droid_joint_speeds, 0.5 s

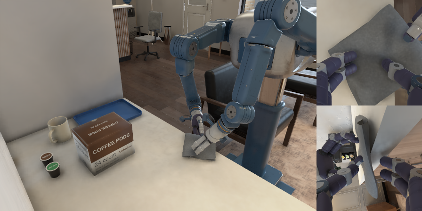R joints 95 -5 115 138 -95 -15, 521 -33 5, 64 73 -22, -15 -16 -98, 34, tips 0 -26 146, 12 25 147, -12 25 146. L joints 124 -17 101 87 -36 -67, 588 21 22, 10 -51 -86, -99 0 -12, 40, tips 0 29 146, 12 -28 146, -12 -28 146. Torso joints 833. Camera 1153 421 595, -57 -66 -49, -75 66 -3

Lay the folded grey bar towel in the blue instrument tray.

[0.00, 0.00, 0.00, 0.00, 0.00, 0.00, 0.87, 0.000, 0.016, 0.000, 0.000, -0.015, 0.000, 0.000, -0.013, 0.000, 0.00, 0.00, 0.00, 0.00, 0.00, 0.00, 0.66, 0.000, 0.000, 0.000, 0.000, 0.000, 0.000, 0.000, 0.000, 0.000, 0.000]
